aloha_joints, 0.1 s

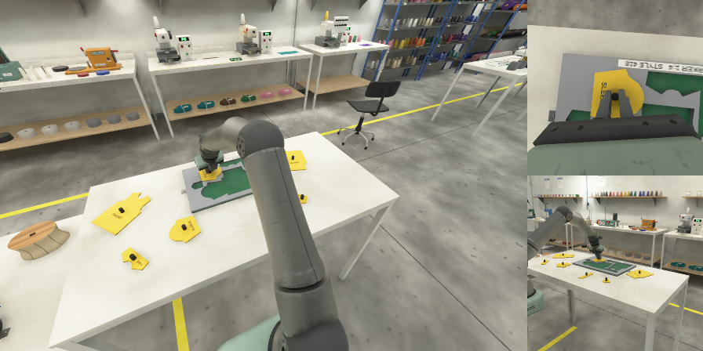R joints 7 47 17 78 -17 31 4, 756 48 35, 44 7 -90, 17 -98 0, 13. Torso joints 472. Base. Camera 9 115 631, 68 -31 -66, -41 -91 0
[0.131, 0.814, 0.298, 1.359, -0.299, 0.546, 0.073, 0.12, 0.472, 0.000, 0.000, 0.000]

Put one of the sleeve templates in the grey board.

[0.129, 0.819, 0.295, 1.362, -0.301, 0.537, 0.075, 0.00, 0.472, 0.000, 0.000, 0.000]
